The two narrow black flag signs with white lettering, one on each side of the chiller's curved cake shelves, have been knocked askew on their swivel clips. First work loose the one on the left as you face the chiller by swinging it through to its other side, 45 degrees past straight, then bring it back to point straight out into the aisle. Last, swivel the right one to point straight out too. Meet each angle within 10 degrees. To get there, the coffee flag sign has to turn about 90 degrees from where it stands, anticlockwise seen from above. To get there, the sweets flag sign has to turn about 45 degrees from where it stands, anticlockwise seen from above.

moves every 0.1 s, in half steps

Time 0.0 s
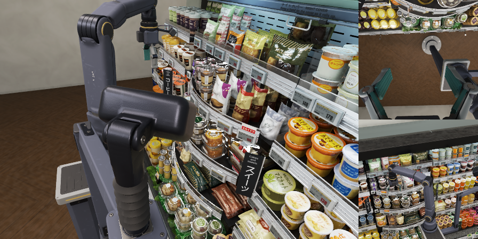C532 R475575468500600500538500407096e449531399

R500500500500500500494
R501504512
R502510532500500500482
R502516556502500498500
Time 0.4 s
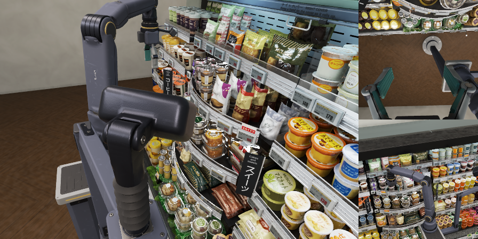C532 R475576473500600500538500407089e450531402

R503524576506500496472
R506528591513502493500
R507530601517502487473
R505530605521502483500
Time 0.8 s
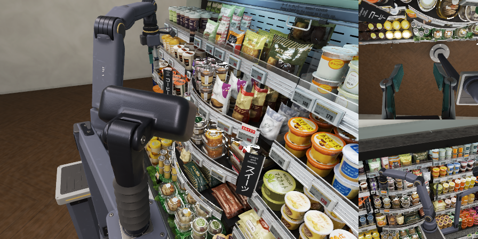C532 R476583493507599509537506407054e454534414

R507530607525502482500
R507530607525502482500
R507530607525502484500
R507528601521502487500e510526555
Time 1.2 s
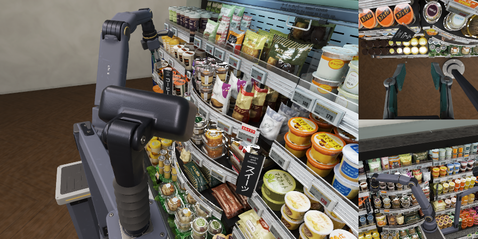C532 R478589516519595526537517409050e454538426

R506526593517502489500e516532557
R507522577513502493500e517532551
R504516556
R504508532
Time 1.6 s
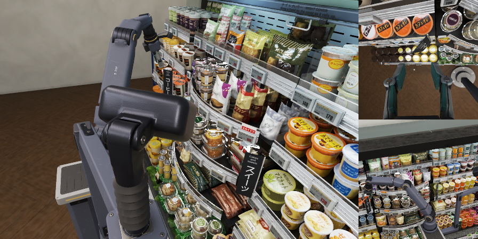C532 R479593530523592531537521409050e458545438

R501504514502500498500
hold
hold
R500502500
R506518502
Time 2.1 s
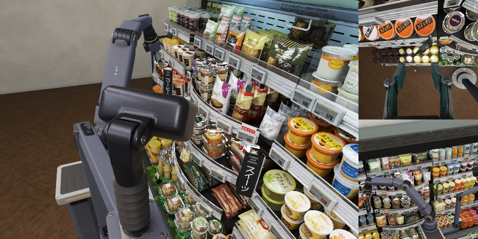C532 R479594532524592532537522410050e457546440

R511538509
R517554513
R519560515
R517558515
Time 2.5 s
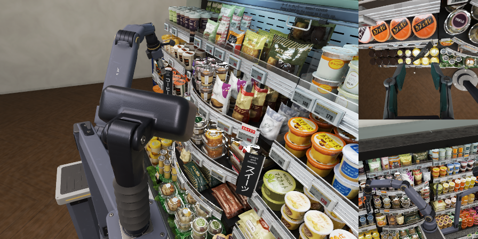C532 R482605534524592532537522410050e459549442

R513550511
R507532488
R502514464
R503504452
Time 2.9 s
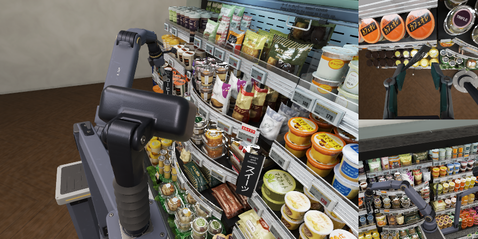C532 R484612532524592532537522410050e460548441

R510502449
R522502449
R519500455
R523498461
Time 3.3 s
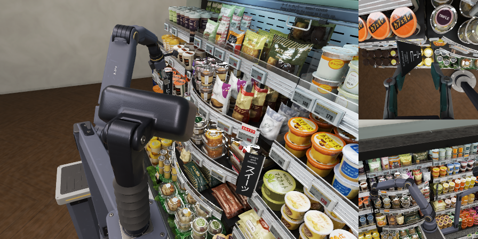C532 R486613523524591532537522410050e460542432

R522498469
R521500481
R517502489
R508500495
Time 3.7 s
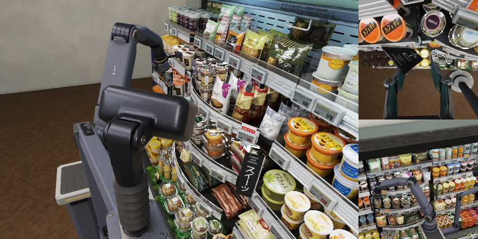C532 R491613517524592532537522410050e461540429

hold
hold
R497496514
R492492526
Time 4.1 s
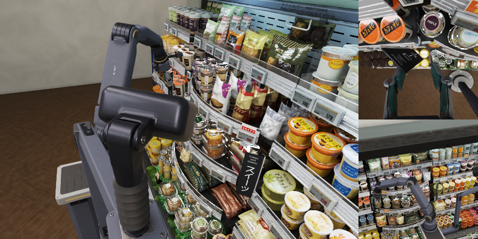C532 R491612518524592532537522410050e461541430

R488488535
R485488541
R475492538
R468496532
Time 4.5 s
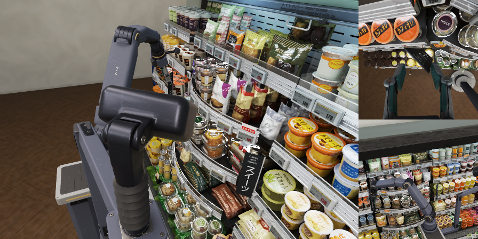C532 R487610526524592532537521410050e460544436

R470498530
R478500529
R484500523
R489500517
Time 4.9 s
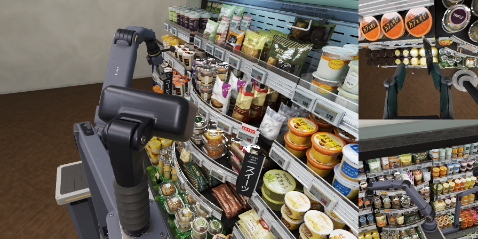C532 R482610532524592532537522410050e459547441

hold
hold
hold
R497482492
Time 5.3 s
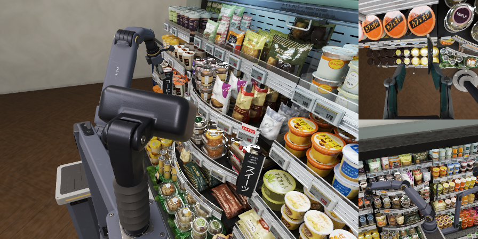C532 R481610533524592532537522410050e459548441

R491460483
R488440471
R491432457
R507444434
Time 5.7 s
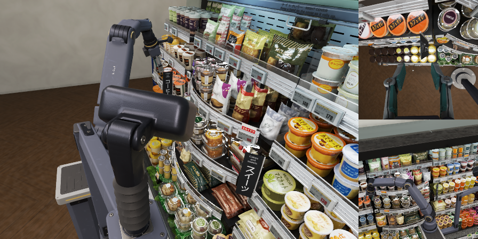C532 R479596525524592532537522410050e457543434

R524462413
R537482404498500500500
R543498403496500500500
R547504401496500500500
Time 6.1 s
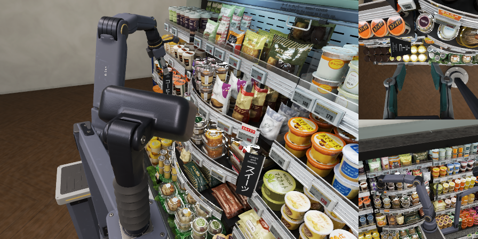C532 R488593504524592531537521410050e455534416

R547504401494500500500
R547504401494500498500
R547504401494500498500
R547504401492500497500
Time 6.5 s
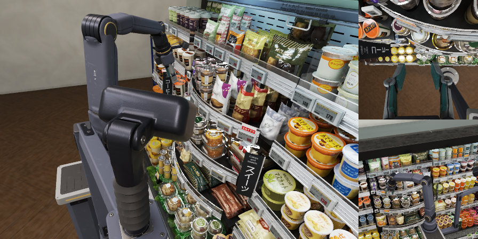C532 R498594482526592528538518409050e451531401

R545504401492500497500
R545502403492502497500
R547502403492502497500
R547504401490500497500
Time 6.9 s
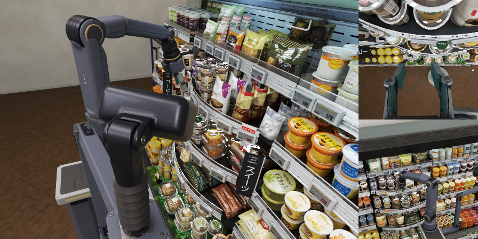C532 R508595460527593524538512408050e445531391

R547504401490500497500
R547502401492500497500
R547502403492500497500
R547504403492502497500
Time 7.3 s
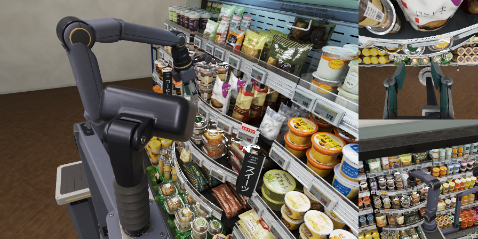C532 R518595438529594519538507408050e441531385

R549504403492502495500
R549502403492500495500
R549502401494500498500
R549502401
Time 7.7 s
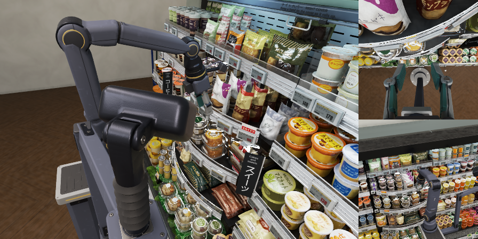C532 R529596416531594515538503408050e441531384

R549502403496500498500
R549502403494500498500
R549504405
R549504403
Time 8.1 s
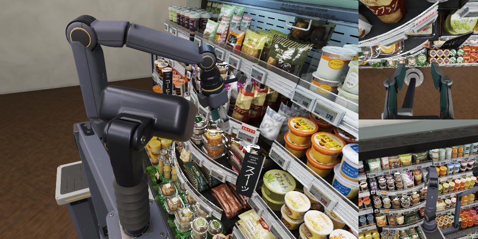C532 R539597395531594514539501408050e446531388

R549502405
R546502413
R541502423
R532502438
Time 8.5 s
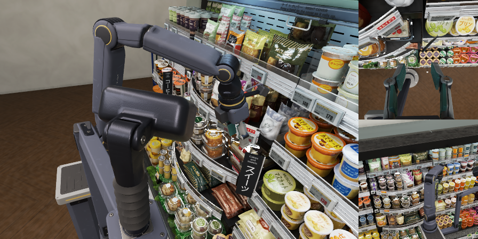C532 R548597378531594514538500408050e460532394

R521502457
R511502479
hold
R500500500
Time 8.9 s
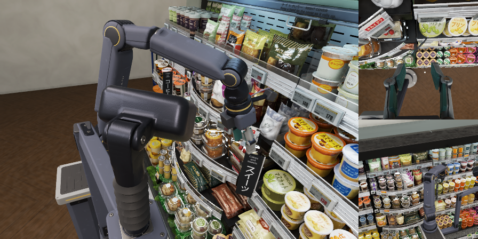C532 R551597372532594513538500408050e466533396

hold
R502504500
R508522505
R515542509
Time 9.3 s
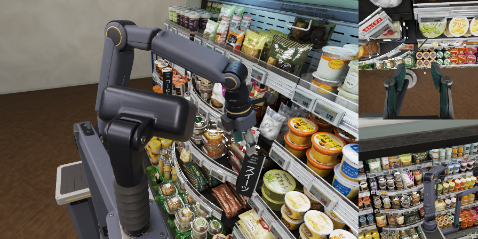C532 R552601373532594513539500408050e467533396

R521558509e537512519
R523566510
R522562508
R516552499
